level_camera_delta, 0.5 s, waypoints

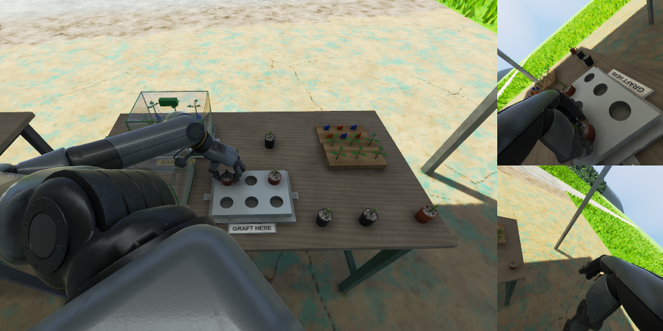R 552 128 -27, 0 100 0, 78 0 62, 96, tips 17 -13 122, 29 106 123, 6 107 125, -18 107 121. L -67 570 431, 0 100 -1, -100 0 -2, 32, tips 17 -21 123, 26 -70 125, 6 -70 124, -13 -42 57. Base. Head 52 50. Camera 1446, 0 77 64, 100 0 0

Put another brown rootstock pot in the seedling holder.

R500500500 L500500500500500500509t500506500i501494500m500494500r500500501 B500500500
